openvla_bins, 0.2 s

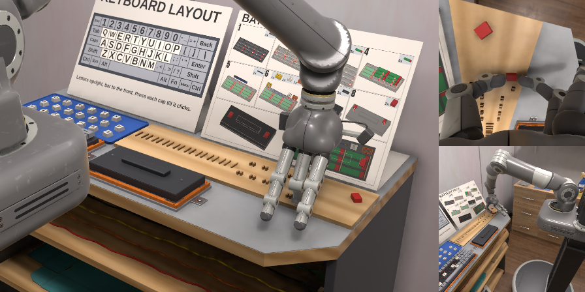R 161 94 1129, -5 93 38, -45 32 -84, 23, tips 0 -24 158, 30 125 157, 0 22 160, -30 124 157. Base. Camera 589, 2 -90 -43

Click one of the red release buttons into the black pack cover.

128 128 128 128 128 128 24 128 132 128 128 128 128 128 124 127 128 128 128 128 128 128
